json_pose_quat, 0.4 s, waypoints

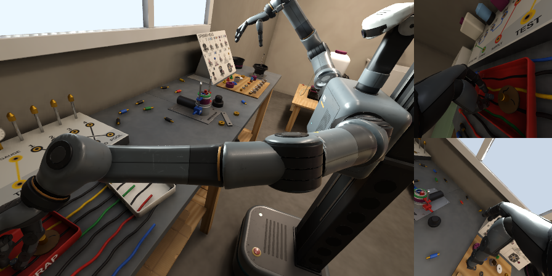R 479 -355 295, 0 0 -100, 100 0 0, 96, tips 17 -13 122, 29 106 123, 6 107 125, -18 107 121. L 686 670 31, -10 35 -93, -80 -58 -13, 4, tips 14 -31 123, 24 -58 124, 6 -45 63, -14 -43 56. Base. Camera 365 735 442, 18 -80 -57, -94 -30 13
{"right": {"position": [0.479, -0.355, 0.295], "rotation": [0.000, -0.707, -0.707, 0.000], "gripper": 0.096, "thumb": [0.017, -0.013, 0.122], "index": [0.029, 0.106, 0.123], "middle": [0.006, 0.107, 0.125], "ring": [-0.018, 0.107, 0.121]}, "left": {"position": [0.686, 0.670, 0.031], "rotation": [0.139, -0.880, 0.436, 0.127], "gripper": 0.004, "thumb": [0.014, -0.031, 0.123], "index": [0.024, -0.058, 0.124], "middle": [0.006, -0.045, 0.063], "ring": [-0.014, -0.043, 0.056]}, "base": [0.000, 0.000, 0.000]}

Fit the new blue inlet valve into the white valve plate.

{"left": {"position": [0.682, 0.647, 0.068], "rotation": [0.144, -0.867, 0.462, 0.120], "gripper": 0.022, "thumb": [0.017, -0.020, 0.123], "index": [0.025, -0.072, 0.125], "middle": [0.006, -0.044, 0.072], "ring": [-0.013, -0.041, 0.063]}}
